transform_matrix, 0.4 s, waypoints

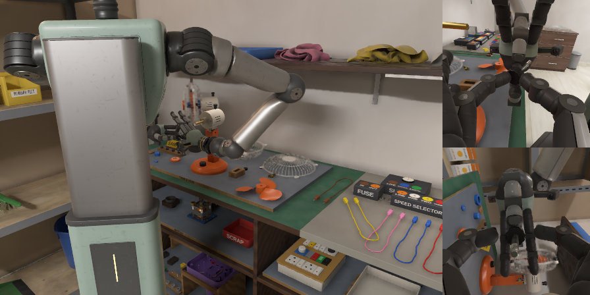R 414 -143 972, 69 72 0, 0 0 100, 39, tips 0 -29 129, 23 103 129, 0 27 131, -23 98 133. L 418 -138 971, -67 -75 2, -75 67 0, 9, tips 0 13 143, 23 -79 145, 0 -14 146, -23 -79 145. Base. Camera -948 -237 1369, 95 -6 -31, -7 -100 -2
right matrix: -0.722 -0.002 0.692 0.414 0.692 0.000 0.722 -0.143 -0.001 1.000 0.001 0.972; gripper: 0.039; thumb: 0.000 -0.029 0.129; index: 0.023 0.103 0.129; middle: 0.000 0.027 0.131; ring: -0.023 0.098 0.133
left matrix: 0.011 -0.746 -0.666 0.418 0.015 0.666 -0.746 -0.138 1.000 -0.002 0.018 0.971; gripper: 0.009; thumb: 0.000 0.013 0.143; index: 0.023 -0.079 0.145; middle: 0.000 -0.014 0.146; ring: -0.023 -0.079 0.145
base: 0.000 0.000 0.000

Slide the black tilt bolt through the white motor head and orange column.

right matrix: -0.722 -0.001 0.692 0.414 0.692 0.000 0.722 -0.143 -0.001 1.000 0.001 0.971; gripper: 0.024; thumb: 0.000 -0.020 0.129; index: 0.023 0.102 0.129; middle: 0.000 0.018 0.131; ring: -0.023 0.102 0.129
left gripper: 0.000; thumb: 0.000 -0.001 0.137; middle: 0.000 0.019 0.125
